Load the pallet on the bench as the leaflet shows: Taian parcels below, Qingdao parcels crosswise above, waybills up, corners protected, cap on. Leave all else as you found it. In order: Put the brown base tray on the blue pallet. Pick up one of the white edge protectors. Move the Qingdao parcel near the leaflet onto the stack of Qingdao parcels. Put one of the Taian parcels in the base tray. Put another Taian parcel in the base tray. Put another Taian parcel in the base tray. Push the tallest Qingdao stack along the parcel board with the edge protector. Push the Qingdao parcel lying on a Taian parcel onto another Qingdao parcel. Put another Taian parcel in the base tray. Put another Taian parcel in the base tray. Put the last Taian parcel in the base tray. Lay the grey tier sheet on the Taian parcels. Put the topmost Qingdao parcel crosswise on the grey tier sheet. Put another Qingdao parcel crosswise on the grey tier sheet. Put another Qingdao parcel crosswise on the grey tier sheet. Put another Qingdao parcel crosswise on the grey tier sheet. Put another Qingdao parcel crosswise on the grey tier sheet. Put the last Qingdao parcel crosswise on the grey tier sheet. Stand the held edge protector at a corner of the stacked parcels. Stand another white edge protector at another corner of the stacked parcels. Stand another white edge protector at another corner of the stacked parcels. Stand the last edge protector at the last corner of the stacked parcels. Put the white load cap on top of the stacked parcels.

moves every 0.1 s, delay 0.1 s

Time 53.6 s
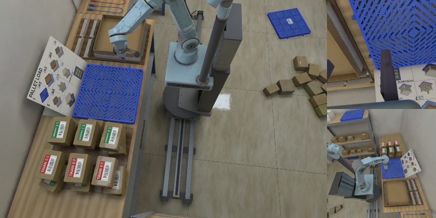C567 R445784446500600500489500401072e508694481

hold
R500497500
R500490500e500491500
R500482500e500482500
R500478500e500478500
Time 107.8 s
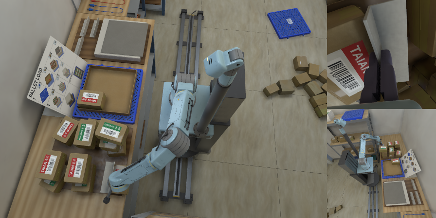C567 R431822281461592506409460510002e513734312

R528484483500500495500
R546499475500500493500
R555505470499500492500
R555505470499500491500
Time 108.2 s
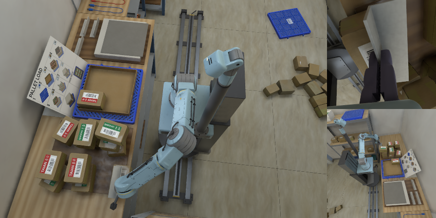C567 R446817273468595506406467511002e520731312

R549504473499500492500
R539504479499500493500
R522502489
R506501496
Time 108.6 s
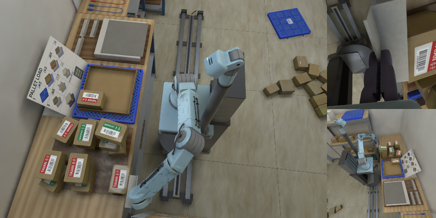C567 R465819262479598505403478511002e528732311

hold
hold
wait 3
R500499501
hold
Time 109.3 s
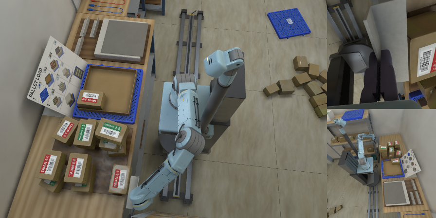C567 R466819262479598505403478511002e528732311

hold
hold
R498514500499500489500
R497527499498500479500
R495539499498500483500
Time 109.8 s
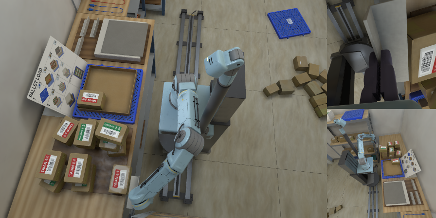C567 R465823262489599504401489512002e519734311

R500544500499499492500
R502538500
R499527500
R499514500
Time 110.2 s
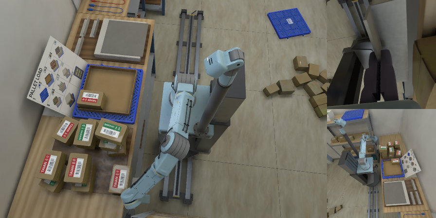C567 R465839262501600503401500511002e513743308

R499506500
R489501501
R479500503
R475500504
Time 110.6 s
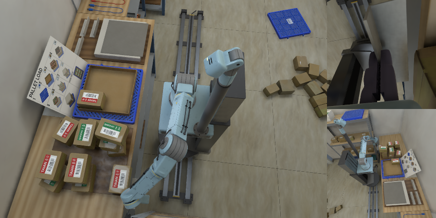C567 R463842262500600503401500511002e511745308

R477500503
R486500501
R495499500500500501500
R500494500500500505500
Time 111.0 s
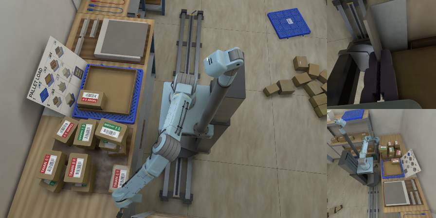C567 R454842263501600503401500511002e505747309

R501490500500500508500
R501487500501500507500
R500487500501500504500
R500492500
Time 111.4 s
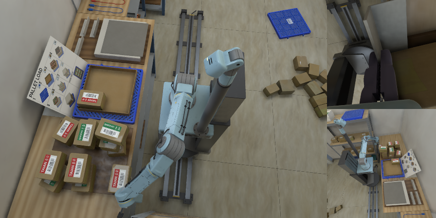C567 R454838263492600503401492511002e510744308

R500496500
R500499500501500501500
hold
hold
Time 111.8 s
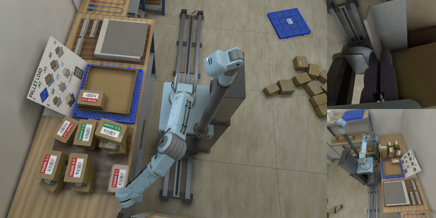C567 R454836263491600503401490511002e511743308

hold
R500489500
R500477500
R500464500
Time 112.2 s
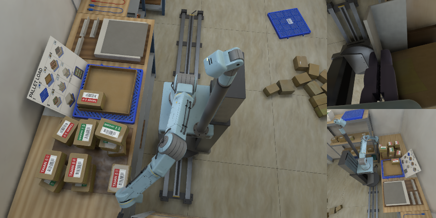C567 R454833263490599503401490511002e511740309

R501457500
R501448500
R500441500
R500439500
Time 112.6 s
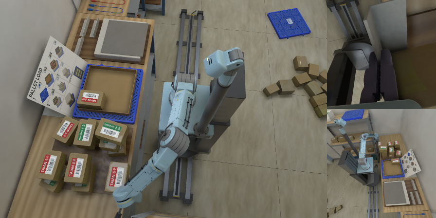C567 R454816263490599503401490511002e513732313

R499439502
R499438508501498500500
R498442517501496500500
R497454533500492500500
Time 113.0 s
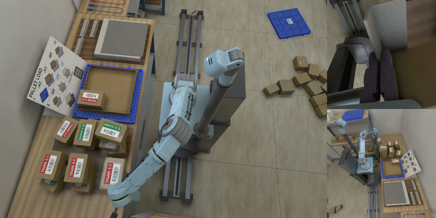C567 R454786265491600503401490509002e514716322

R496468549500488500500
R496483558501486500500
R495494560501486500500
R495499561501485500500e503469537
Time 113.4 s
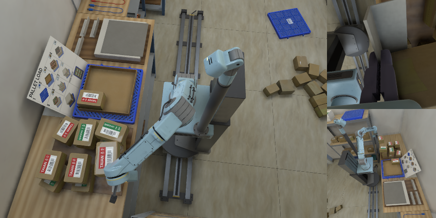C567 R452775286490600500401491490002e517698339

R495500564501485500500
R495500563501485501500
R495500563501485501500
R495499563501485500500
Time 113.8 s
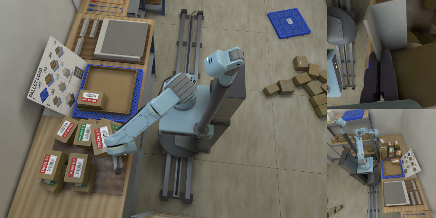C567 R450775314490600498406490467002e516686358

R495500562501485500500
R495500561501485500500
R496499562501485500500
R495499562501485501500
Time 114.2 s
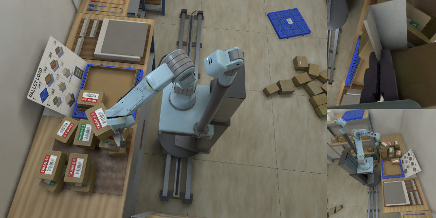C567 R448775338491600496415491449002e515681371

R495499562501485501500
R495500562501485500500
R495500562501485500500
R495499562501485501500
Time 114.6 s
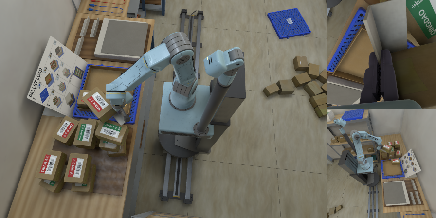C567 R446775365493600494429491430002e515677387

R495499563500485501500
R495499562500485500500
R494500562501484500500
R495500562501484501500
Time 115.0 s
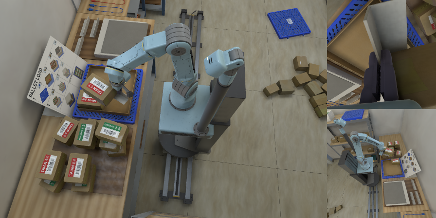C567 R444774392494600492447490416002e514676395

R495499563500485501500e482504502
R495500562500485501500
R495504560501485501500
R495516558501485501500
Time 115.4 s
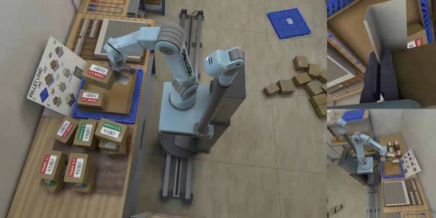C567 R442775419496599491468490406002e506678396

R496529551500487500500
R497544534500491500500
R499555518501495501500
R500560507
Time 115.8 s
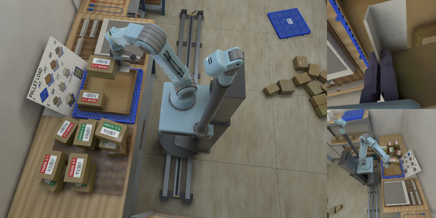C567 R440787441498599490486490402002e487685401

R499558501e460526513
R500553499e464526514
R500545498e471523515
R500534498e479518514
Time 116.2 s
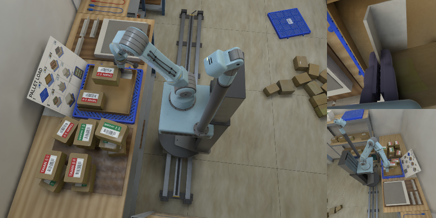C567 R440814443498600491487491401002e466698409

R500525498e486514512
R500512499e494507507
Re499502503
hold
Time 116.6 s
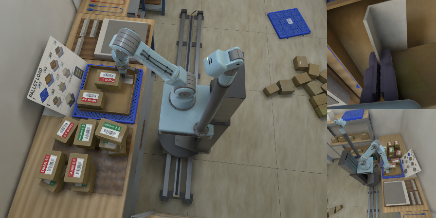C567 R440823443498600491487491401002e462702412

hold
R499507499502500500500
R499514499505500500500
R499515498509500499500
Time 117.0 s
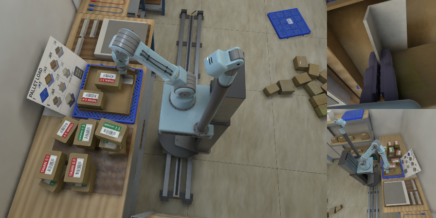C567 R440825442498600493487493401002e461702412

R500510497513500499500
R499504495516499499500
R499498496517499498500
R499496496517500498500
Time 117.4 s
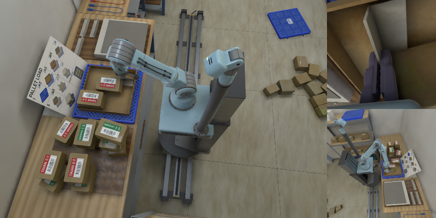C567 R440829441500599514488514402002e457706402

R500496498515500499500
R501497506510500499500
R502498514505500499500
R502501521502500500500
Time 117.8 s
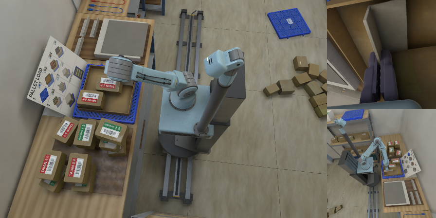C567 R440828443502595532488532406002e455711385

R503502524502500500500
R503502521
R502502516
R501501510
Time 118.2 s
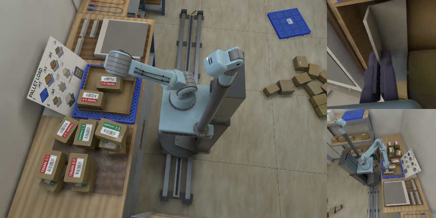C567 R441829452503594534488534407002e453711394

hold
R500500500
hold
hold
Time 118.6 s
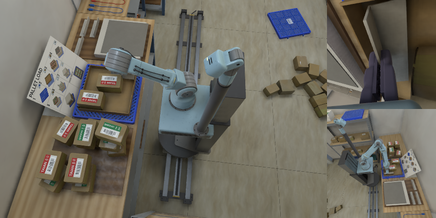C567 R441829453502594534488534407002e453711395

R500479500
R500458500e519485467
R499447498500502500500e523484462
R494448497499506501500e522487467
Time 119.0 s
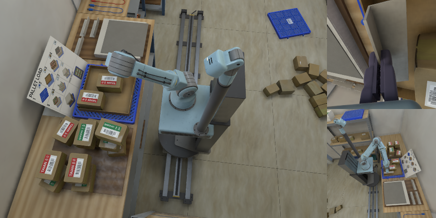C567 R442817453502594534488534407002e457708388

R484465493497515503500
R476487487496524504500
R470499485496528505500
R469500484495530506500
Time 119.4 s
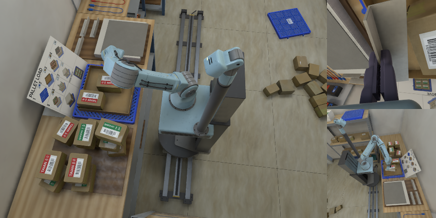C567 R433805449506596529462529412002e461708376

R470500485495529506500
R470501485495529506500
R470501484495529506500e486523493
R469500484495529506500e486523494
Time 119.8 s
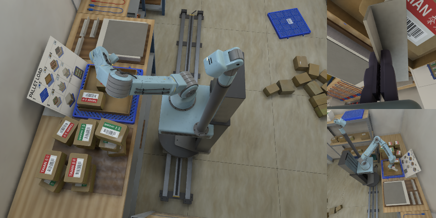C567 R420805442508598519425518437002e454718370

R469501484495529506500e488520497
R469501485495529506500e489518499
R470500485495529506500e489519499
R470501486495528506500e490519498
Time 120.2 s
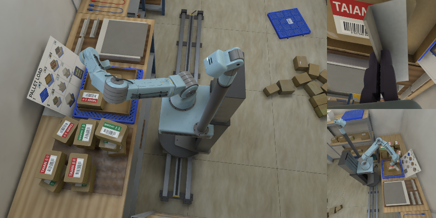C567 R407805435506599508404508475002e449727368

R475507488496524506500
R482511491497517504500
R490508495498509502500
R497503499499503501500
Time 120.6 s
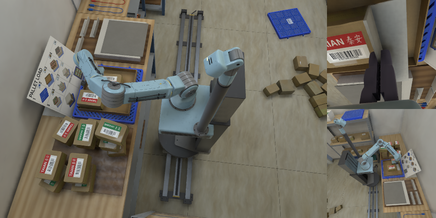C567 R397809430501600502400500507002e444736367

R500500500
hold
hold
hold
R500508500
